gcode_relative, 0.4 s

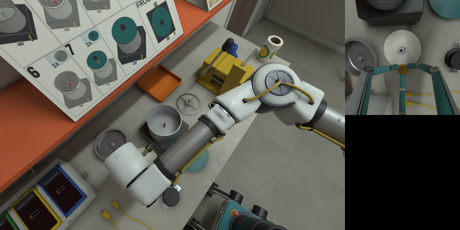R 653 98 47, 12 0 -99, -79 61 -10, 26, tips 0 -18 199, 18 10 199, -17 9 199. Camera 508 110 725, 20 -40 -89, -84 -53 5

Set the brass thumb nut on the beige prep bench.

G91 G1 X-5.0 Y17.3 Z5.3 A-5.8 B-12.1 C7.9 S11.6
M100 (index) -1.1 0.0 0.2
M100 (middle) 0.5 1.5 -0.4
